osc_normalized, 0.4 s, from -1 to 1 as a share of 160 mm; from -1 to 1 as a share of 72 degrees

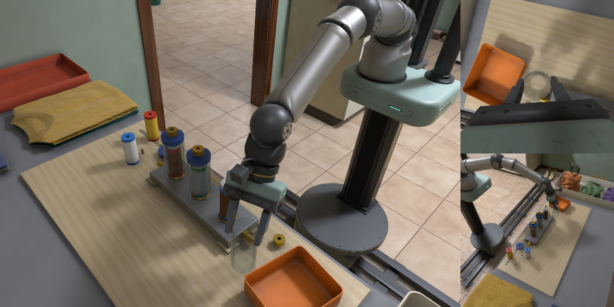R 831 137 114, 40 13 -90, 31 -95 0, 54. Base. Camera 1178 445 688, -55 -55 -63, -72 69 1

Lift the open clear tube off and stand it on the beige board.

[0.002, 0.003, 0.000, 0.001, -0.002, 0.000, -0.21, 0.000, 0.000, 0.000]
